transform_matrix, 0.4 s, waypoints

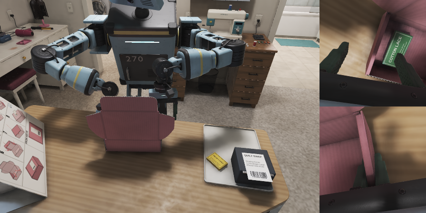R 538 -127 26, 61 -1 -80, -1 -100 1, 9. L 515 109 123, 24 3 -97, 9 -100 -1, 84. Base. Camera 1178 97 669, -80 -1 -59, -1 100 1
right matrix: 0.796 -0.006 0.605 0.538 0.001 -1.000 -0.012 -0.127 0.605 0.010 -0.796 0.026; gripper: 0.009
left matrix: 0.967 0.088 0.238 0.515 0.082 -0.996 0.032 0.109 0.240 -0.011 -0.971 0.123; gripper: 0.084
base: 0.000 0.000 0.000

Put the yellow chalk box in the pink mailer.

right matrix: 0.784 -0.012 0.620 0.538 0.002 -1.000 -0.022 -0.128 0.620 0.018 -0.784 0.021; gripper: 0.000
left matrix: 0.939 0.263 0.221 0.535 0.253 -0.965 0.073 0.200 0.232 -0.013 -0.973 0.129; gripper: 0.090
